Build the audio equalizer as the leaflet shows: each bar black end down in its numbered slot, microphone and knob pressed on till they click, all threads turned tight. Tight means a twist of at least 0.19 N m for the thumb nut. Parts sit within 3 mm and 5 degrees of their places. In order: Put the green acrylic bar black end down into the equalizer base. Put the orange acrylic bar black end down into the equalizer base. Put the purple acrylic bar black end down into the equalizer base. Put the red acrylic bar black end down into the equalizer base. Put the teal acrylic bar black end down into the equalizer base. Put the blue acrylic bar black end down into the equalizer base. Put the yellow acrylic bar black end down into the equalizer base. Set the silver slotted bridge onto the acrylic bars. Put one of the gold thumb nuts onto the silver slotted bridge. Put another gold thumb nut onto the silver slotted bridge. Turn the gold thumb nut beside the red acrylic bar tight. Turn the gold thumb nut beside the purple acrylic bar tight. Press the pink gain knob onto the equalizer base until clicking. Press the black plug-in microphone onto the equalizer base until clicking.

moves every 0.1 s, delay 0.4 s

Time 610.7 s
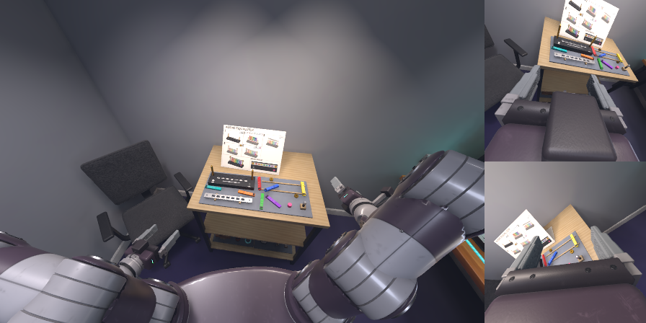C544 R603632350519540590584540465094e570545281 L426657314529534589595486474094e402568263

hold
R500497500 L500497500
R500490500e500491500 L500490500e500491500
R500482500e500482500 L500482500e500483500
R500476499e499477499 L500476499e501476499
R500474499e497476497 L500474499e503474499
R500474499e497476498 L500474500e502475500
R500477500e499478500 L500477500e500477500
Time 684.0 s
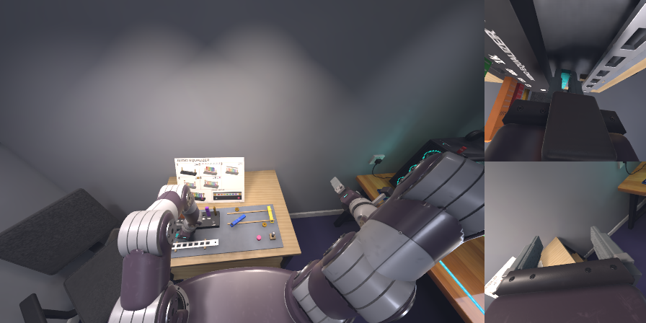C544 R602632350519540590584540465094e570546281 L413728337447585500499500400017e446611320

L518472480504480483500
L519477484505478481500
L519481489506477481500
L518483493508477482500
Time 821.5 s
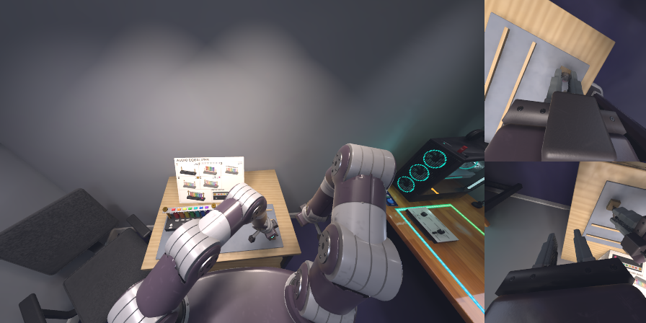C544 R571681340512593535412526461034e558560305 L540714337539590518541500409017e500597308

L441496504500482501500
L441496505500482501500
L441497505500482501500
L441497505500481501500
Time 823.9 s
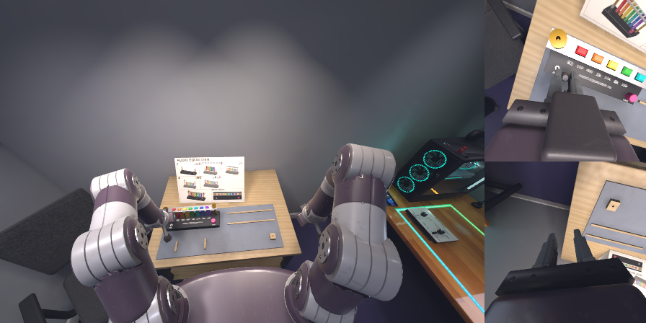C544 R571681340512593535412526461034e560560305 L403706348486590541595500531017e420586310

hold
hold
hold
hold
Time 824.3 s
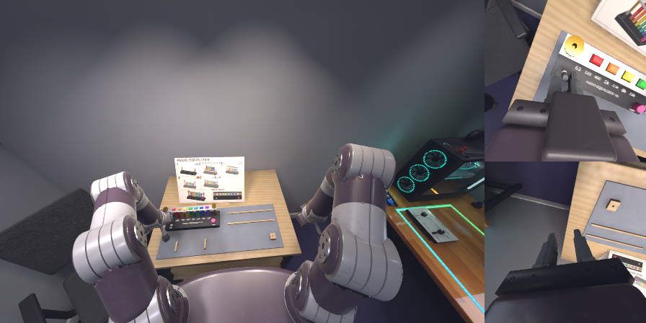C545 R571681340512593535412526461034e559560304 L399709348484590540594501535017e417590310

L501499499
L502499499
hold
hold
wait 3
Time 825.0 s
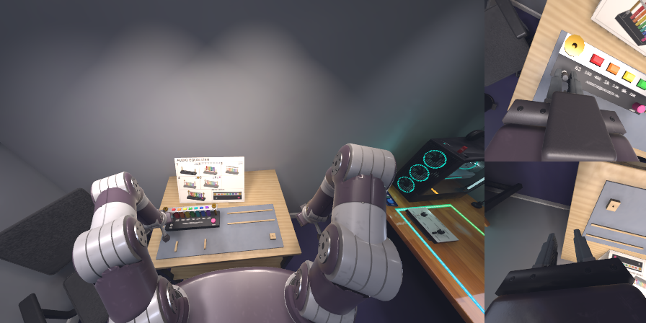C545 R571681340512593535412527461034e559560305 L399709349484590540594501535017e417590310

hold
L501500500
L500503500
L500504500
L500505500
L500505500
L500504500
L500504500
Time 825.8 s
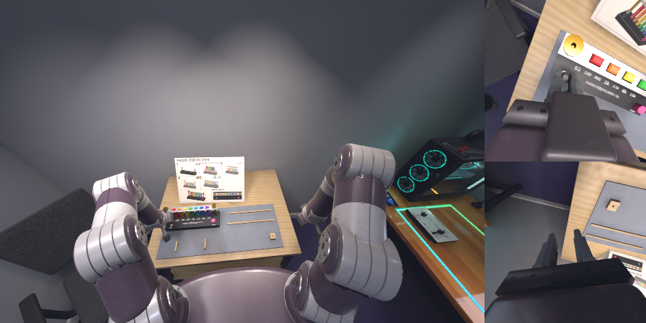C544 R571681340512593535412526461034e559560305 L399710349484590540594501535017e417590311

L500505499
L500499499
hold
hold
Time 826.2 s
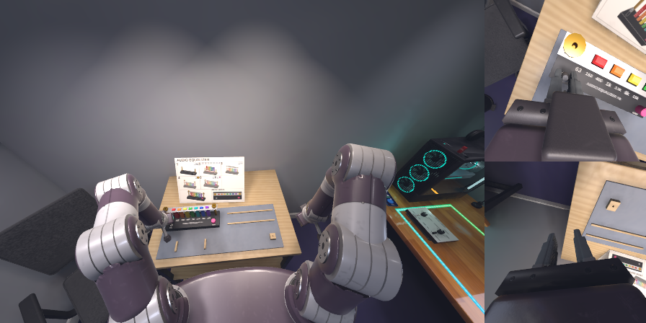C545 R571681340512593535412527461034e559560305 L399713349484590540594501535017e417593311

hold
hold
hold
hold
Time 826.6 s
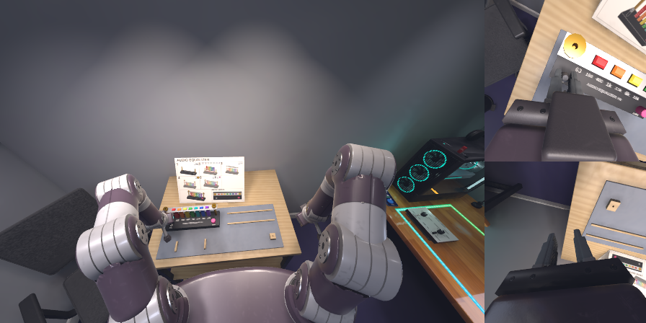C545 R571681340512593535412527461034e559560305 L399713350484590540594501535017e417593311

L501498498
L501497498
L501498498501500500500
L500501499
L500503499
L500504499
L500505499
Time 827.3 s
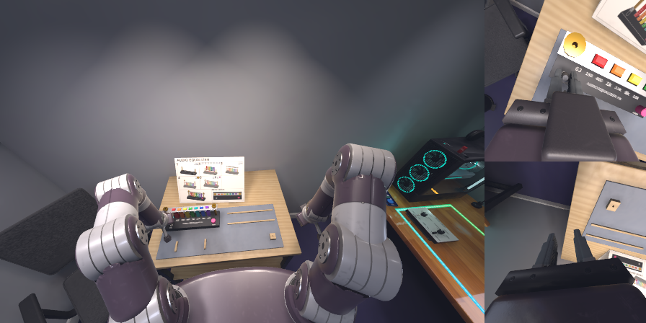C545 R571681340512593535412527461034e559560305 L399712349484590540594501535017e417593311

L500504499
L500504499
L500504499
L500503499
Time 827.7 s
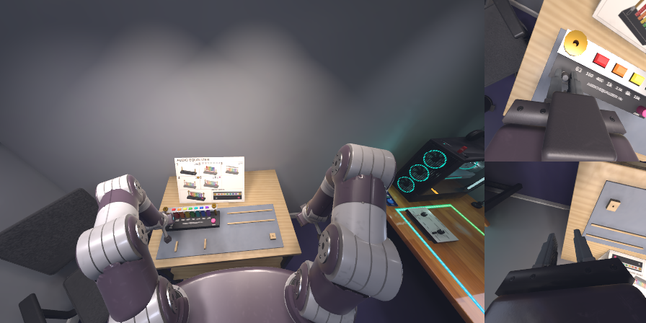C544 R571681340512593535412527461034e559560305 L400714349484590541594500535017e416595312

L500499499
hold
hold
hold
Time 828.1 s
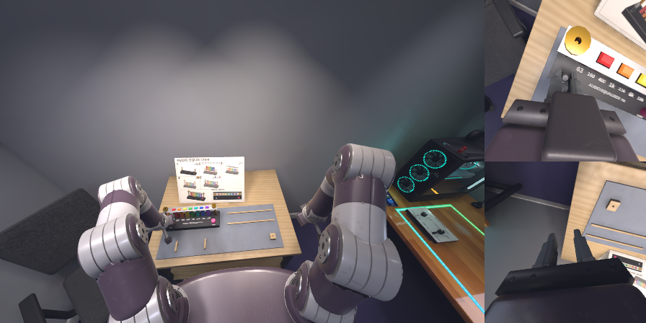C544 R571681340512593535412527461034e559560305 L399716349484590541594500535017e416596312

hold
hold
hold
L501501499
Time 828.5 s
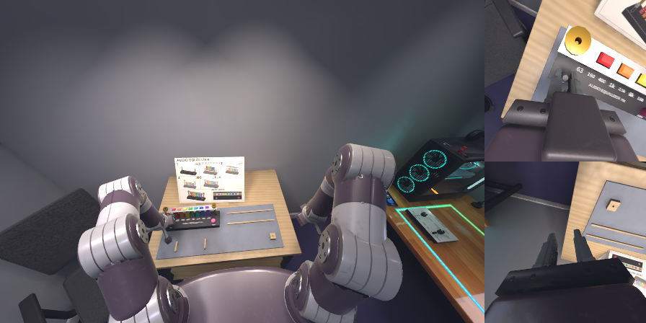C545 R571681340512593535412527461034e559560305 L399716349484590541594500535017e416596312

L501504499
L501506499
L501508499
L500511499
L500513499
hold
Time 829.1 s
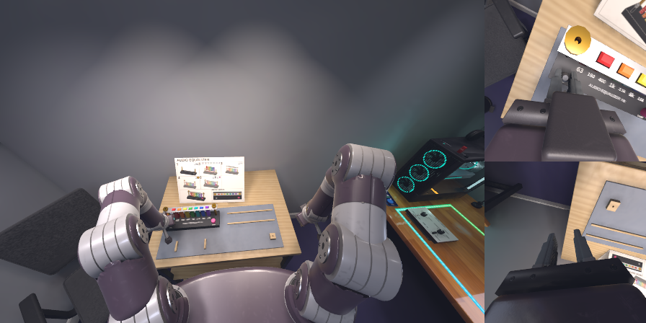C544 R571681340512593535412526461034e559560305 L399716350484590541594501535017e416597313

L499500500499500500500
hold
L500500500
L500500500500500500500
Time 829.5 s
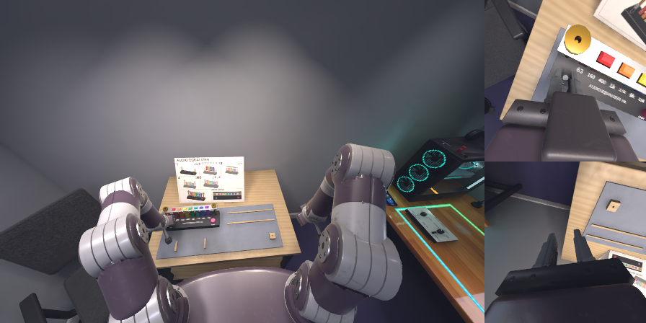C544 R571681341512593535412526461034e559560306 L398717350483589543594501535017e415597313

hold
hold
L500499499499500500500
L501498499
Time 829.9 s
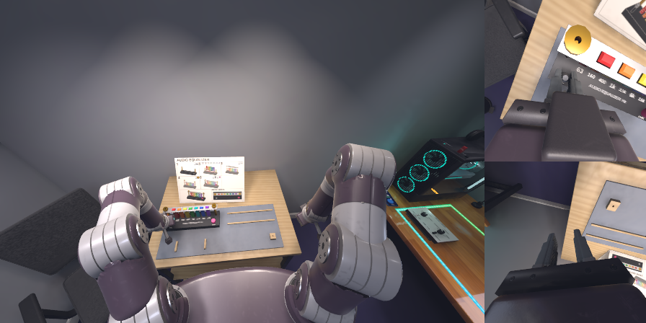C544 R571681340512593535412526461034e559560305 L399716350484589542594501535017e416597312

L501497499
hold
hold
L501499499
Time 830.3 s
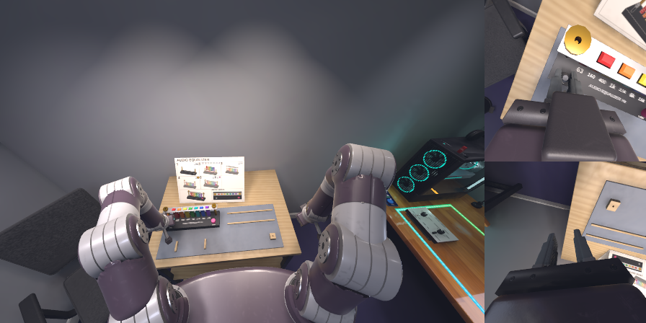C544 R571681340512593535412526461034e559560305 L399716349484590541594501535017e416597312

hold
hold
hold
L501498499500500500512
hold
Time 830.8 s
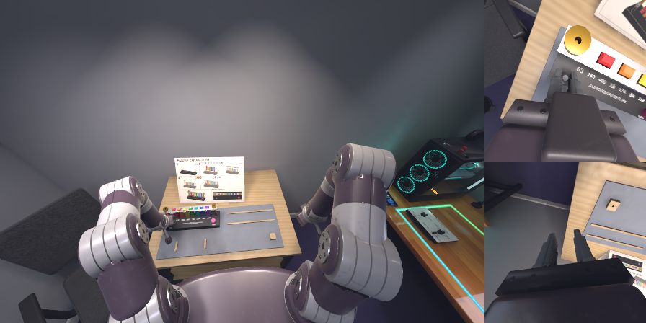C545 R571681340512593535412527461034e560560304 L400716349484590541594501535017e417596312

hold
hold
hold
L501493496
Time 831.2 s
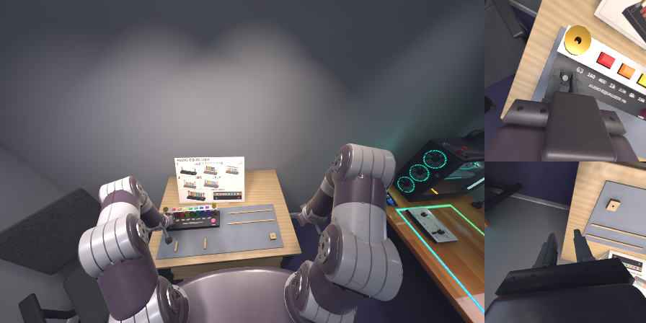C545 R571681340512593535412527461034e560560305 L400716349484590541594501535029e417596312

L503482491
L511475488500499498500
L523474487499497496500
L536475488499495494500
L546475489499493492500
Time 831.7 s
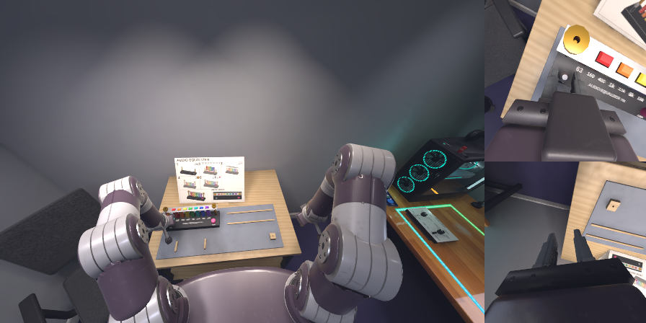C545 R571681340512593535412527461034e559560304 L400715349484590541594501535029e417595312

L550475489500493491500
L552475488500493491500
L552475488499493491500
L552475488499493491500
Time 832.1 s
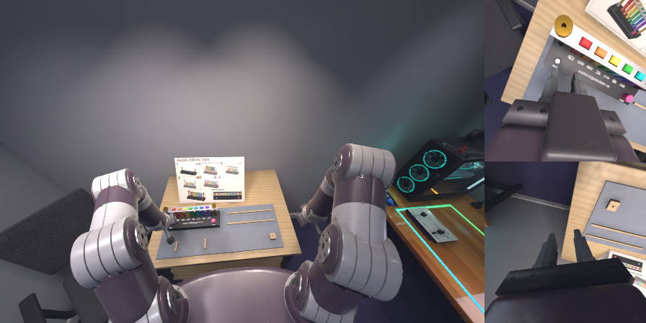C544 R571681340513593535412527461034e560560305 L409705344486591540592497539029e423584309

L551475488499493490500
L551475489499492490500
L545478491499494491500
L536483492500495493500
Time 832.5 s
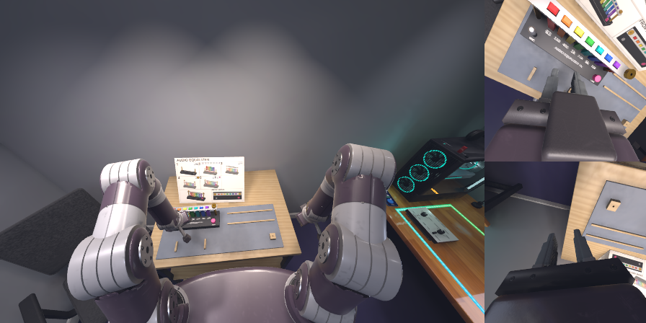C544 R571681340512593535412527461034e559560305 L433692340494592538585485550029e441569305

L522489494500497495500
L510495497
hold
hold
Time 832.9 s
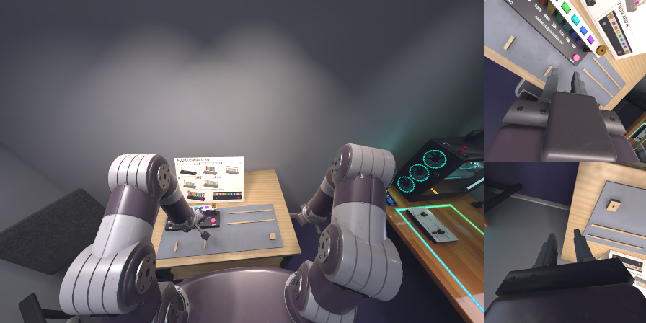C544 R571681340512593535412526461034e559560305 L451684336500593537578476558029e450562300

hold
hold
hold
L499499498
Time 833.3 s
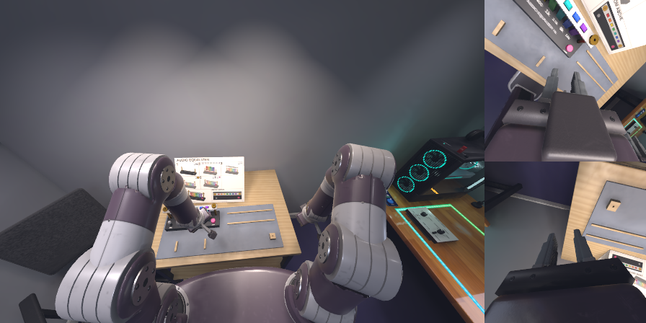C544 R571681340512593535412526461034e559560305 L457681335503593537575473560029e454560298

hold
hold
hold
hold
hold
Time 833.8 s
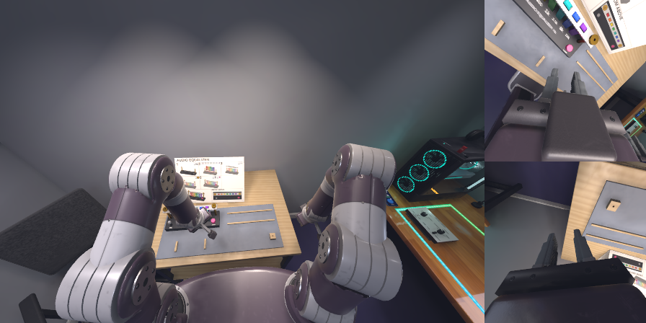C544 R571681340512593535412526461034e559560305 L456681335503593537575473560029e453560298

hold
hold
hold
hold
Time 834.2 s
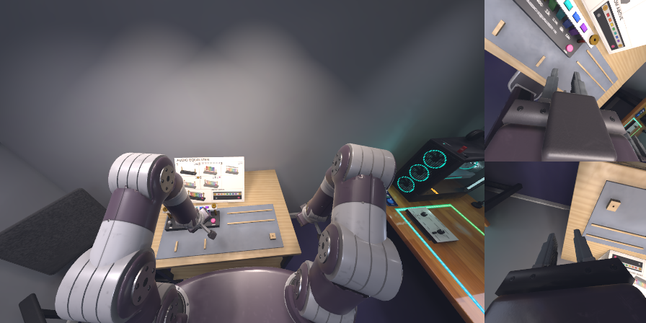C544 R571681340512593535412526461034e559560305 L457681335503593537575473560029e454560298

hold
hold
hold
hold
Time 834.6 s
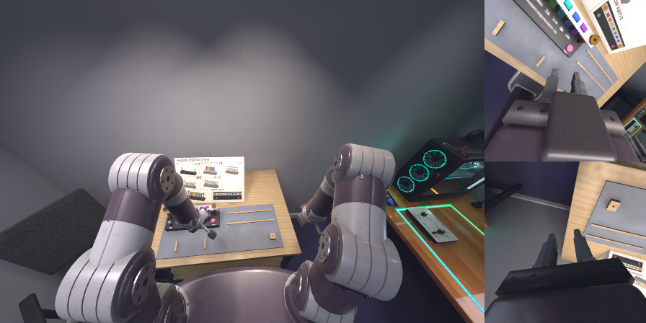C544 R571681340512593535412526461034e559560305 L457681335503593537575473560029e454560298

done
